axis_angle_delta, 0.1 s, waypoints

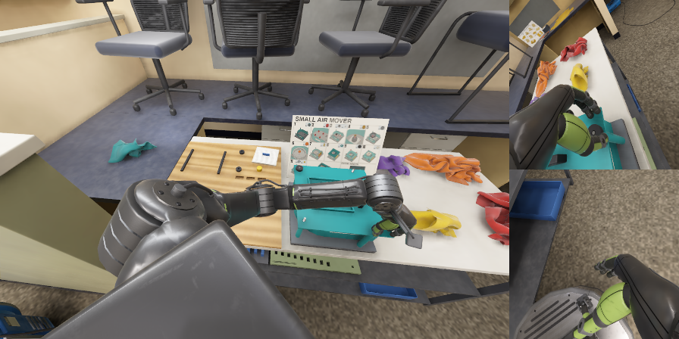R 140 -261 500, 16 70 -69, 54 -65 -53, 96, tips 15 -12 123, 21 106 124, 4 106 125, -13 107 122, -28 104 102. L 515 -19 916, 1 -1 -100, -82 57 -1, 34, tips 17 -22 125, 24 -70 125, 6 -71 125, -10 -40 66, -21 -39 60. Base. Head 50 47. Camera 71 58 1425, 44 53 -72, 77 -64 0

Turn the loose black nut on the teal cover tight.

right position: 0.0 0.1 0.1; rotation: -0.96 -0.28 0.00 0.2; thumb: 0.0 0.0 0.0; index: 0.0 0.0 0.0; middle: 0.0 0.0 0.0; ring: 0.0 0.0 0.0; little: 0.0 0.0 0.0
left position: 0.8 3.3 0.0; rotation: 0.04 -0.14 0.99 1.0; gripper: 3.3; thumb: -0.3 -0.2 0.0; index: 0.0 0.0 0.0; middle: -0.1 -0.1 0.0; ring: 0.0 0.0 -0.1; little: 0.0 0.0 0.0
base: 0.0 0.0 0.0
head: -0.6 -0.1
